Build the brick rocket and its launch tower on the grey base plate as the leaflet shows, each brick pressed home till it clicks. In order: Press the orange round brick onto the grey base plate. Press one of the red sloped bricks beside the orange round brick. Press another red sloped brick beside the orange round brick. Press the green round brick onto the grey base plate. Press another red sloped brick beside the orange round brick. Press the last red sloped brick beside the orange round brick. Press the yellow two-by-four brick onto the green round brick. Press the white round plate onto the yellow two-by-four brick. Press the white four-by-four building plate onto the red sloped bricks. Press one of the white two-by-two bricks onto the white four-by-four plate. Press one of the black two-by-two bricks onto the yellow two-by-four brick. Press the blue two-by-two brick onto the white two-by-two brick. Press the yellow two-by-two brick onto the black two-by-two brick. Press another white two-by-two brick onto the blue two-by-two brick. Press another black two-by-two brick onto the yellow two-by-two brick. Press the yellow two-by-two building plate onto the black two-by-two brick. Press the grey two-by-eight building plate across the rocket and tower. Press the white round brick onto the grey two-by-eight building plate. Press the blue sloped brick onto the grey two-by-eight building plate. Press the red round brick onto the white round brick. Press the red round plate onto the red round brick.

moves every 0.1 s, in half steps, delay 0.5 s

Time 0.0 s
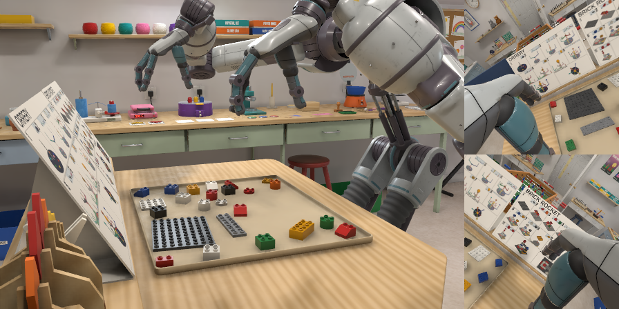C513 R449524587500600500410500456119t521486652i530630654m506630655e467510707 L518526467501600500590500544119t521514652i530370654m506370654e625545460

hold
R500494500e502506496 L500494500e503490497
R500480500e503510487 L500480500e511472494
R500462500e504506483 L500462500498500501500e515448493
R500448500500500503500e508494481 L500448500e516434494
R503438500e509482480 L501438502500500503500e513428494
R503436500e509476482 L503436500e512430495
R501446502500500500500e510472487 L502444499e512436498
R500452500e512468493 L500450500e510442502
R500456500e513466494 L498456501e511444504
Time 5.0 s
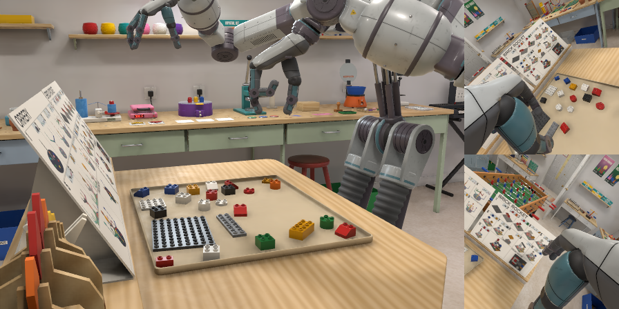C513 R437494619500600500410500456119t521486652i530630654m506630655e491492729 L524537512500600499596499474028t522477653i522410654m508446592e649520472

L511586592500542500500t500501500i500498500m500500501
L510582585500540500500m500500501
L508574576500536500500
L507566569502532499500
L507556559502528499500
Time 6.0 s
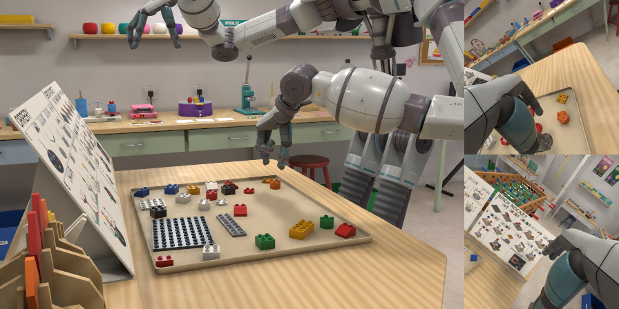C513 R437493619500600500410500456119t521486652i530630654m506630655e491492728 L529579556500600499557499418024t521473653i522411654m508446593e640541487

hold
hold
L504502499502498499500
L509508498
L509524498500500497500
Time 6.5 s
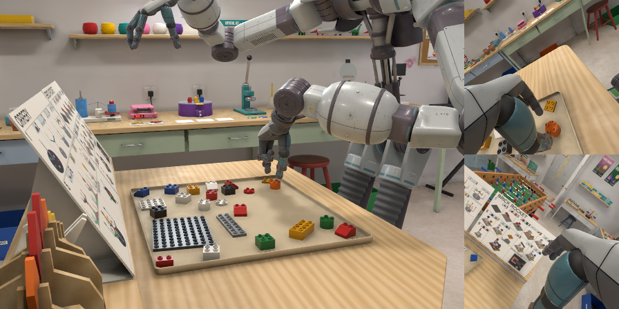C513 R437493619500600500410500456119t521486652i530630654m506630655e491492729 L530586563500600499548500412024t521473653i522411654m508446593e638544490

L504536499
L500536500
L500528500
L498518501
L500512500
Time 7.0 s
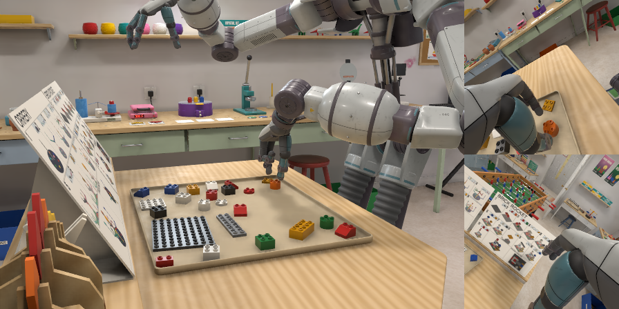C513 R437493619500600500410500456119t521486652i530630654m506630655e491492729 L531588563501600500548499412024t521473653i522411654m508446593e639544490

hold
hold
hold
L500502500
L500504500
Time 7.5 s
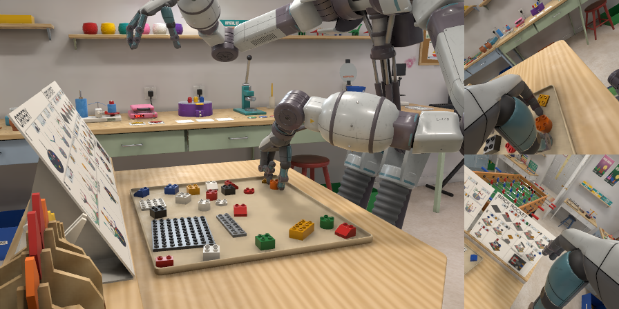C513 R437493619500600500410500456119t521486652i530630654m506630655e491492729 L531594563502600500548499412024t521473653i522411654m508446593e639545492

hold
Li499500501
hold
Li499499501
L499506498
L499500498
L499492498
L499488498t500496500i501505500
L500490500t500495500i501508499
R500500500 Lt500495500i501508499
Lt500496500i501506500
Lt499500500i500501500
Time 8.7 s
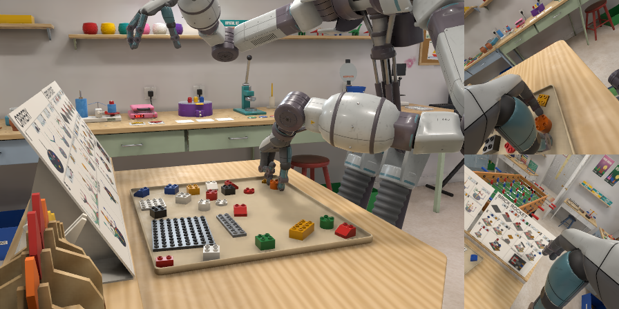C513 R437493619500600500410500456119t521486652i530630654m506630655e491492729 L531594563501600500548500412024t521473653i522411655m508446593e640545492

Lt501493498i501507498m500500498
Lt501483496i502516495m500501496
Lt502476493i503522492
Lm500500496
Lt503476493i504522493m500500496
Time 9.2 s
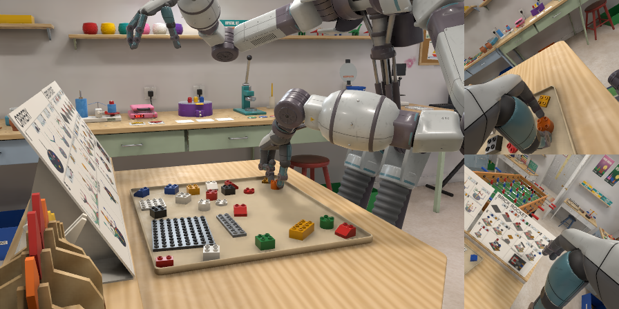C513 R437493619500600500410500456119t521486652i530630654m506630655e491492728 L531593563501600500548499412016t522468653i523419655m508446593e639545491

Lm500500496
Lm500500496
hold
L500498500m500500496
L499488498e501504502
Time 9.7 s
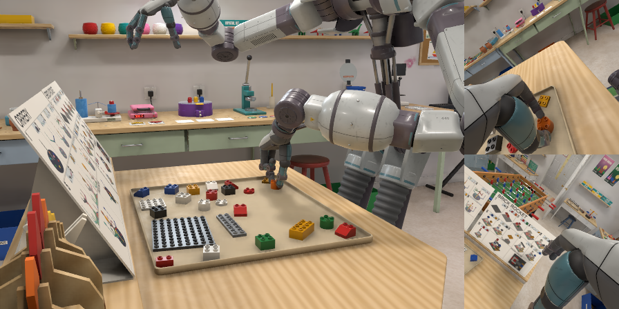C513 R437493619500600500410500456119t521486652i530630654m506630655e491492728 L531593563501600500548499412013t521467653i523421654m509446588e639545491

L499476496500498500500m500499497
L492470484500492500500
L479470465498484501500
L466478445500474500500t504477493m500499499
L457486432500468500500
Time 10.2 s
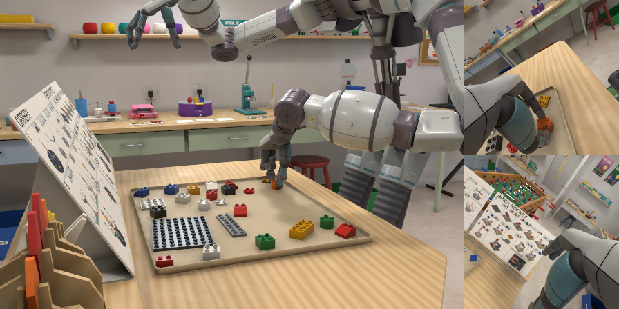C513 R437493619500600500410500456119t521486652i530630654m506630655e491492728 L531592562502600500548499412013t521466653i524421654m509446582e639545492

L447490417500462500500
L441490406500458500500
L436490397500454500500
L434488394498452501500
L432488392498450501500
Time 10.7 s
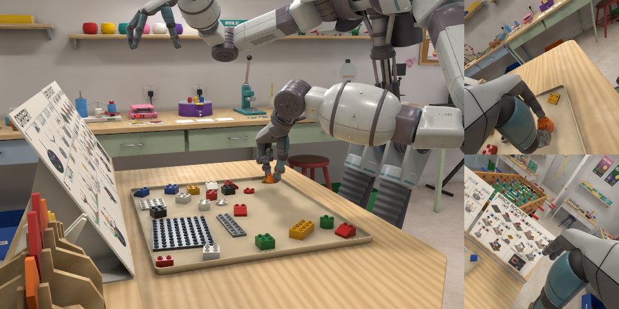C513 R437493619500600500410500456119t521486652i530630654m506630655e491492728 L526586554501600500559499419013t521466653i524421654m509445579e639543489

L432490392498450501500
L432492392498450501500
L434496394497450503500e469514515
L432500392497450503500e461516519
L434504394497450503500e456516518
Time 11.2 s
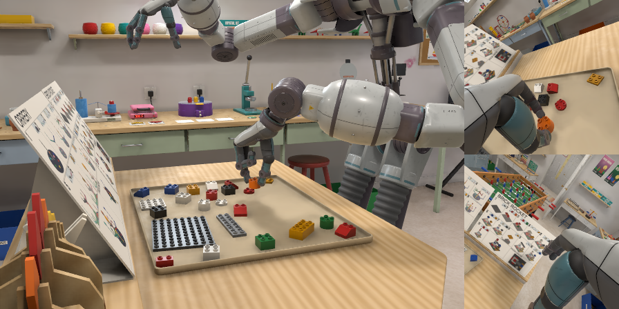C513 R437493619500600500410500456119t521486652i530630654m506630655e491492728 L511583530502600501585499447013t521466653i524421654m509444579e637542488

L436506397498452501500e449512516
L440506402497454500500
L445504411496458501500
L449504423496464501500t505477493
L457506432496468501500
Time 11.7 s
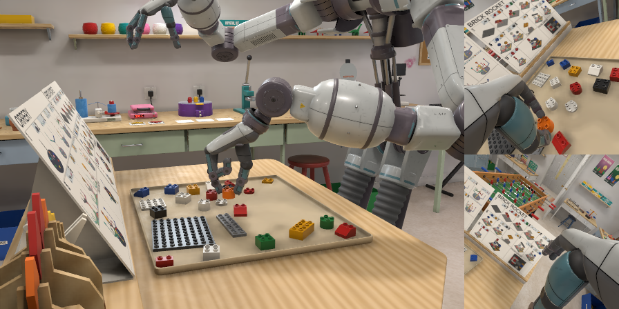C513 R437493619500600500410500456119t521486652i530630654m506630655e491492728 L494582502501600501599499488013t522466653i524421654m509444579e628544491

L462506441497472500500
L470514454498478501500
L476518465498484501500
L485522479497490500500
L491518489497494500500
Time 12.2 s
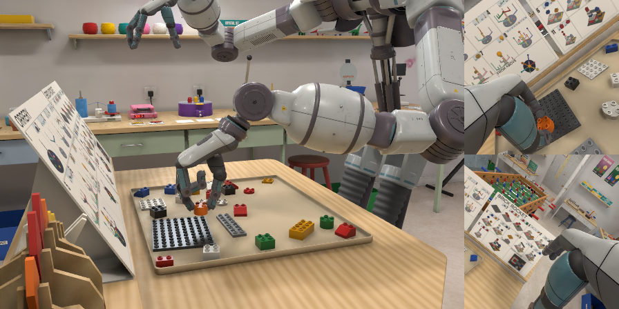C513 R437493619500600500410500456119t521486652i530630654m506630655e491492728 L480584479501600501597498525013t522466653i524421654m509444579e614546494

hold
L500506500
L500500500498500501500
hold
hold
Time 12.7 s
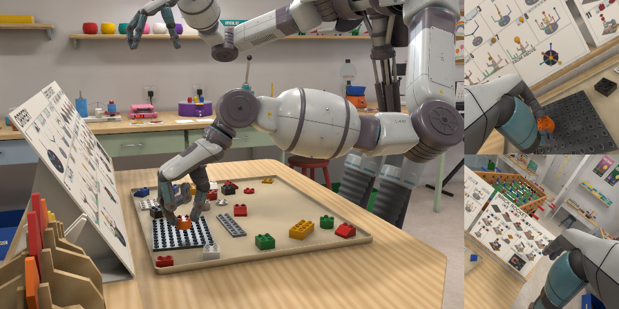C513 R437493619500600500410500456119t521486652i530630654m506630655e491492728 L474587469501600501592498539013t523466653i524421654m509444579e608546497

L500502497500506500500
L501504494500510500500
L501506494500508500500
L500508500
L500508503
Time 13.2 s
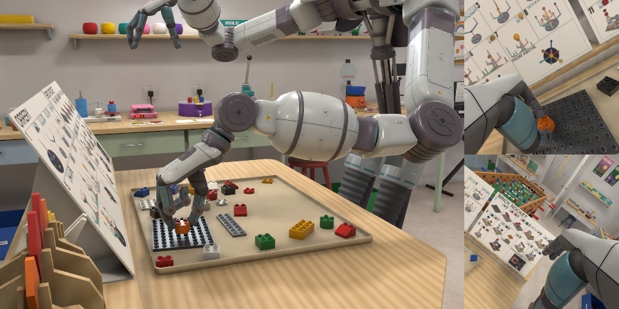C513 R437493619500600500410500456119t521486652i530630654m506630655e491492728 L474589469501600500592499540013t523466653i524421654m509444579e608546497

L500506503t502477493
hold
L500502500
L500504500
L500504500
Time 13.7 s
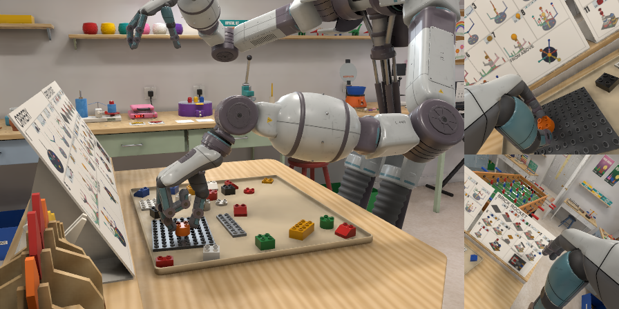C513 R437493619500600500410500456119t521486652i530630654m506630655e491492728 L474590468501600500593499536013t523466653i524421654m509444579e609546496

L500508500
L500512500
L500516500
L500522500
hold
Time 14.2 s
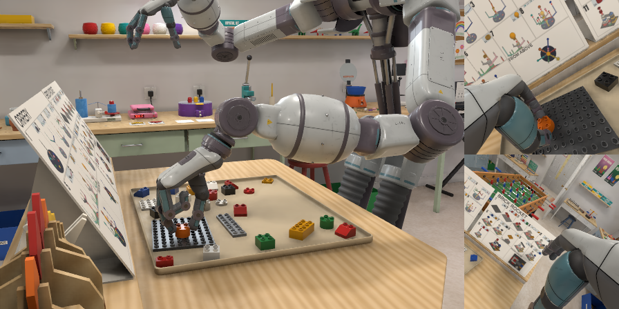C513 R437493619500600500410500456119t521486652i530630654m506630655e491492728 L474591468501600500593499536013t523466653i524421654m509444579e609546496

hold
hold
L503506500
L503498500500500500500t502483496i502517495
L503498500t501494499i501506499
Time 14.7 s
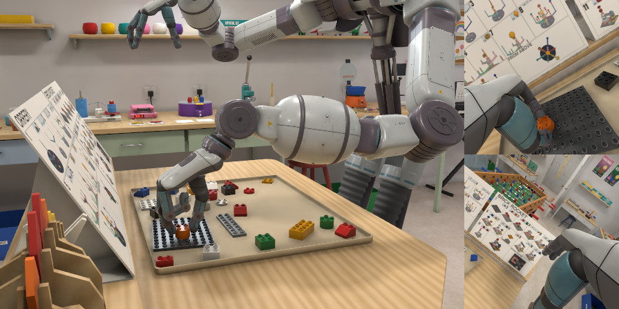C513 R438493619500600500410500456119t521486652i530630654m506630655e491492728 L474592468501600500593500536013t523466653i524421654m509444579e609546497

Lt500501500i501500500
Li500499500
Lt500501500
hold
Lt500502500i500499500
Li500499499
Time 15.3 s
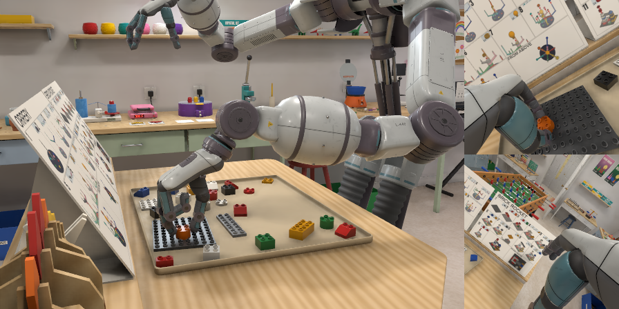C513 R437494619500600500410500456119t521486652i530630654m506630655e491492728 L474592469501600500593500536015t523467653i524419655m509444579e609547497

hold
Li500498500m500501503
L500498500t499501500i499496500m500501508
L500488500t499503500i499495500m500502509
L500474500i499496500m500500508
L503460503m500500506
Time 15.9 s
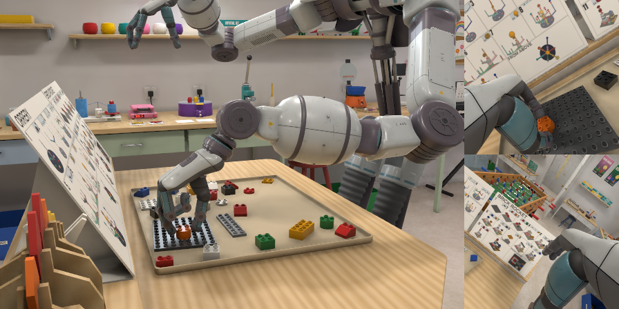C513 R437493619500600500410500456119t521486652i530630654m506630655e491492728 L475592468500600500593500536019t523470653i524418654m509444579e609546497

L510454510500502500500
L527466532500506500500
L546486556502512499500
L561504574502516499500m500500501
L567508582502516499500
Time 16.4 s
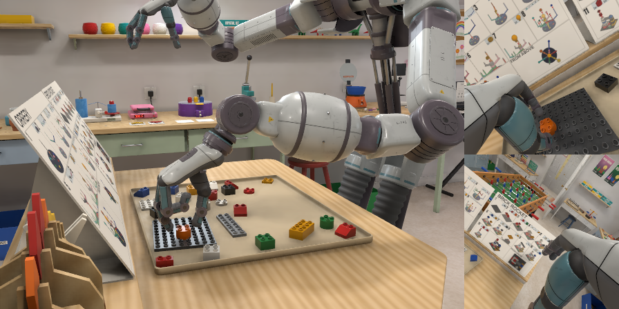C513 R437493619500600500410500456119t521486652i530630654m506630655e491492728 L475587469500600500593500536023t522473653i523412654m509446591e609546496

L567514585502516499500i499500500
L564514582502516499500
L558514574502516499500
L552512566502514499500
L544510557502512499500
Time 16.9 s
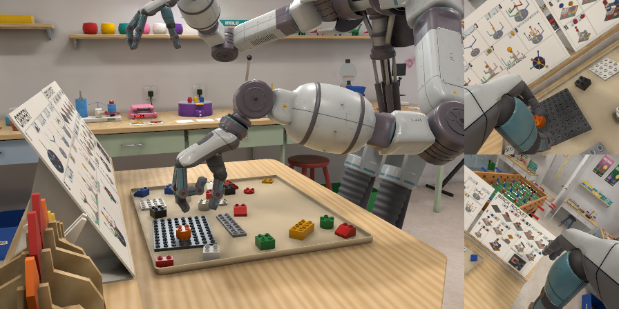C513 R437493619500600500410500456119t521486652i530630654m506630655e491492728 L486583483500600499596500526024t522473653i523412654m509446593e622548495

L539508551502510499500
L532508539502508499500
L525506531502506499500
L515504519
hold
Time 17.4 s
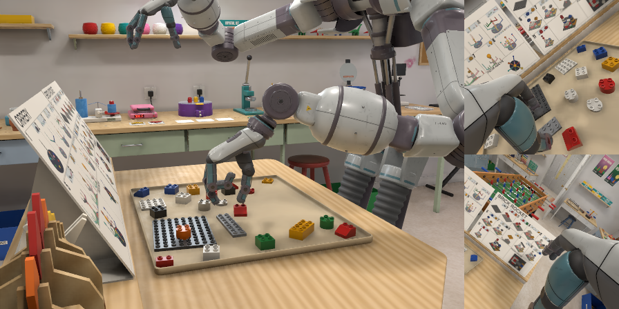C513 R437493619500600500410500456119t521486652i530630654m506630655e491492728 L500585501500600499599500514024t522473653i522411654m509446593e636550497

hold
hold
L497510500
L498520501
L500526500
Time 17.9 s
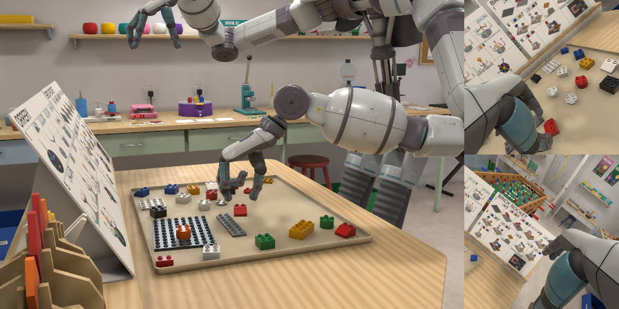C513 R437493619500600500410500456119t521486652i530630654m506630655e491492728 L505586508501600500600499510024t522473653i522411654m509446593e641550497

L500526500
L500522500
L500516500
L500508500
L500504500
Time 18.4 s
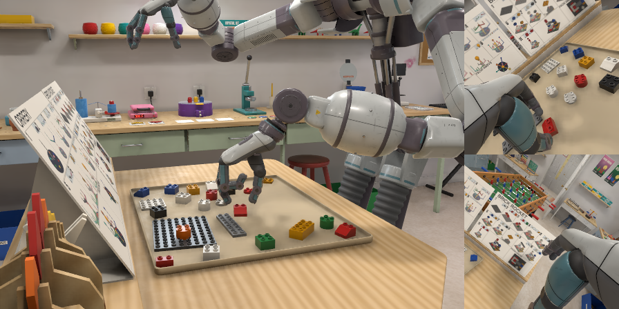C513 R437493619500600500410500456119t521486652i530630654m506630655e491492728 L505590508501600500600499510024t522473653i522411654m509446593e641550498

hold
Lt499499500
Lt499496500i500503500
hold
Lt500496500i500503500
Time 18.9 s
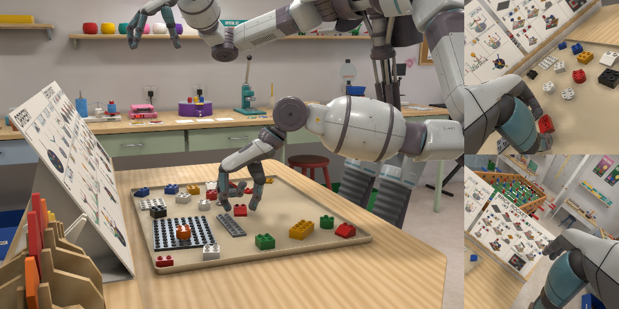C513 R437493619500600500410500456119t521486652i530630654m506630655e491492728 L505593508501600500600499510024t522473653i522411654m509446593e642551499

Lt500497500i500503500
Lt500497500i500503500
Lt500497500i500504500
Lt500497500
hold
Lt501489497i502511497m500500497
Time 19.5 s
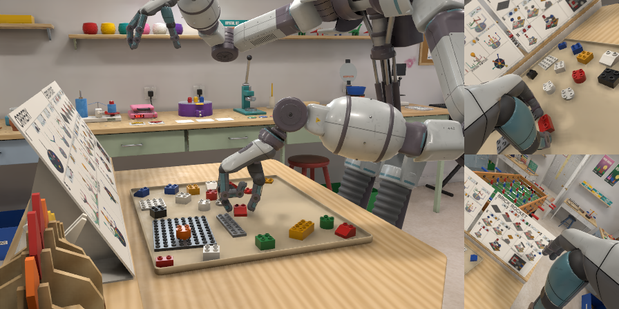C513 R437493619500600500410500456119t521486652i530630654m506630655e491492728 L505593508501600500600499510018t521468653i522414654m509446593e642551499

Lt502480494i503520494m500501496
Lt502478493i503522493m500500496
Lt502478493i504523493m500500496
Lm500500496
Lm500500496
Lm500500496
hold
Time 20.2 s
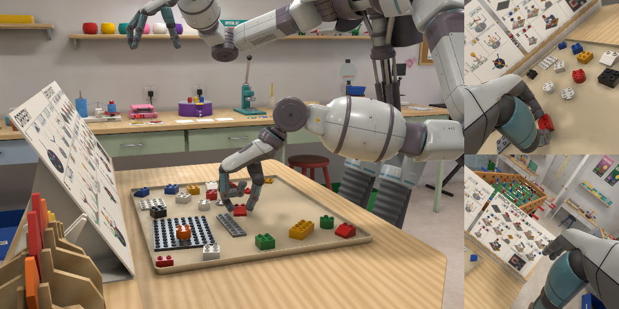C513 R437493619500600500410500456119t521486652i530630654m506630655e491492728 L505593508501600500600499510012t522464652i523418654m509447590e642551499

Lm500500496
L500494500
L500482500
L496470493m500498498
L490464482500498500500
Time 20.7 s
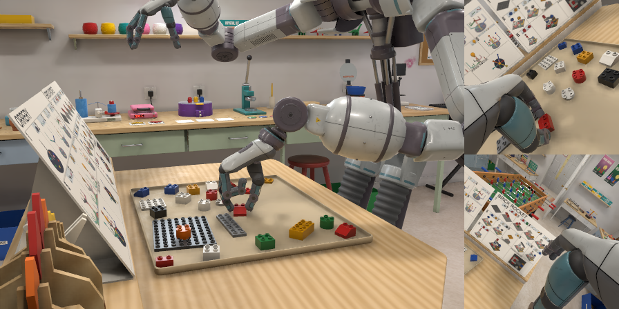C513 R437493619500600500410500456119t521486652i530630654m506630655e491492728 L505593508501600500600499510011t521464652i524418654m509446583e642551499

L478468464500496500500
L463476445500494500500
L453484427500492500500
L445486414500492500500
L441486406500490500500
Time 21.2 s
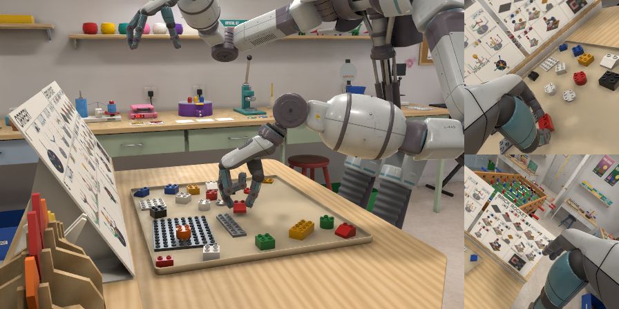C513 R437493619500600500410500456119t521486652i530630654m506630655e491492728 L505589507501600500600499510012t521464652i524418654m509445579e640550498

L440486405500490500500
L444488409498490501500t504478494
L448488418498492501500
L454490429498492501500
L461492436498492501500
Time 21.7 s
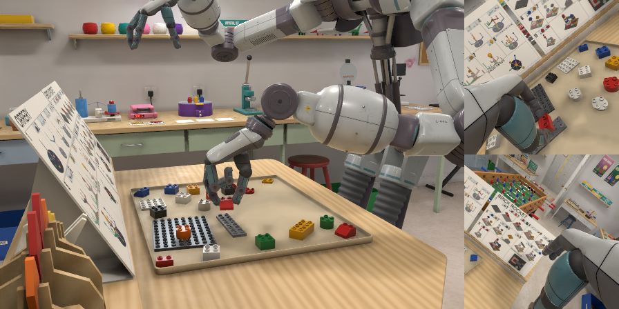C513 R437493619500600500410500456119t521486652i530630654m506630655e491492728 L494584490501600500599499516012t521464652i524418654m509444579e628546493

L467500447498494501500
L474510459498496501500
L481518474
L491522486498498501500
L496516495
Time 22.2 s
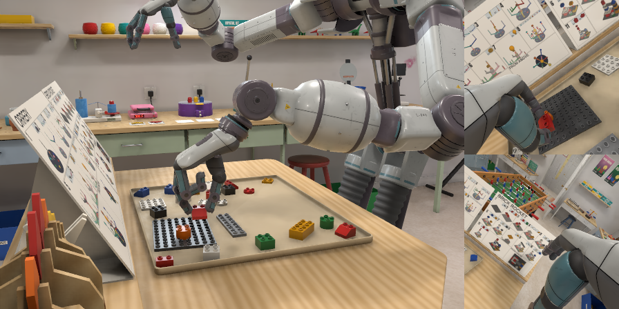C513 R437493619500600500410500456119t521486652i530630654m506630655e491492728 L481581469501600501597499524012t522464653i524418654m509444579e614542490

L502510499
hold
hold
hold
L503506500500502500500
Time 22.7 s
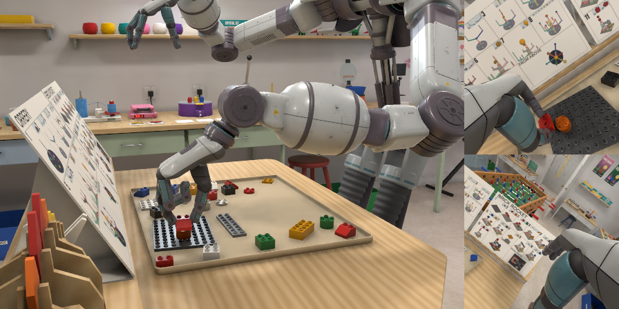C513 R437493619500600500410500456119t521486652i530630654m506630655e491492728 L476584461501600500596499526012t522464653i524418654m509444579e610541491

L503510500
L504516502500502500500
L500518503
L500520503
L498516501
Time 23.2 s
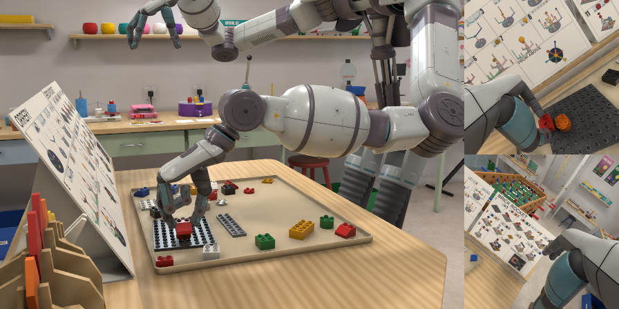C513 R437493619500600500410500456119t521486652i530630654m506630655e491492728 L476585461501600500597499526012t522464653i524418654m509444579e610541491

L500510500
L500508500
hold
L500504500
L500502500
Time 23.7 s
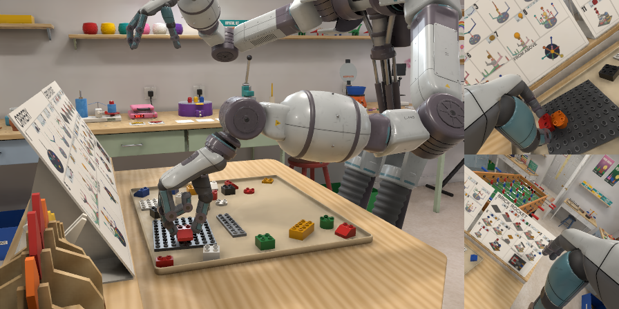C513 R437493619500600500410500456119t521486652i530630654m506630655e491492728 L476590461501600500597499525012t522464653i524418654m509444579e610542492

hold
L500504500
L498506501
L498510501
L500516500
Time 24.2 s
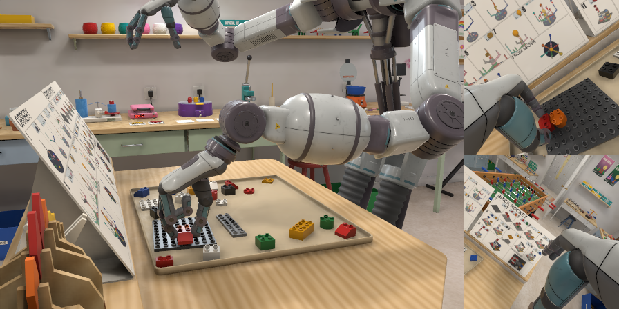C513 R437493619500600500410500456119t521486652i530630654m506630655e491492728 L476591461501600500597499525012t522464653i524418654m509444579e610543492

L500522500
L501526502
L501522502
Lt502478493
L500522500
hold
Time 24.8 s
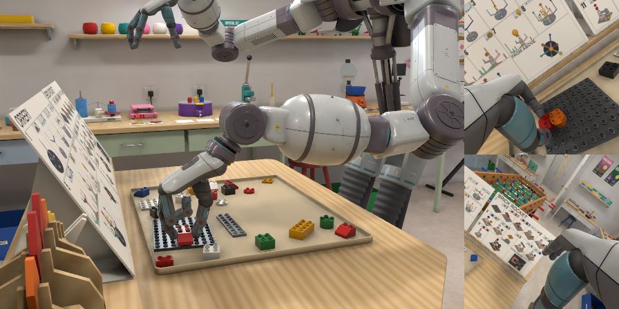C513 R438493619500600500410500456119t521486652i530630654m506630655e491492728 L476592461500600500597500525012t522464653i524419654m509444579e610543492

hold
L501510502
L503500500500500500500t501483495i502517495
L500500500t501494499i501506499
L500500500t500501500i501500500
Li500499500
Lt500501500
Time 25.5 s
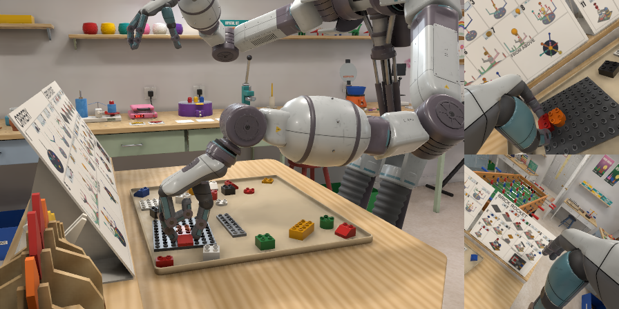C513 R438494620500600500410500456119t521486652i530630654m506630655e491492728 L476592461500600500597500525012t522464652i524419654m509444579e610543492

Li499500500
L500500500t500501500
L502490499t500504500i500497500
L502478499500498500500i500496500
L501466492500492500500t500503500m500500501
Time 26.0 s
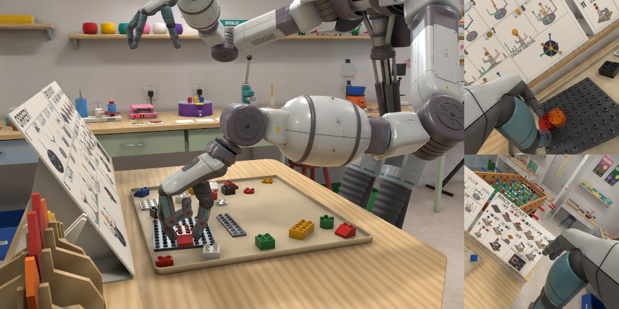C513 R437493619500600500410500456119t521486652i530630654m506630655e491492728 L476592461500600500597500525016t522466653i524416655m509444579e611543492

L500468482500484500500t500502500m500501507
L498480460500470500500t500502500i499499500
L496498441502456499500m500500507
L495506437500450497500m500500507
L494506443499452498500m500500506
L496506454497460500500m500501504
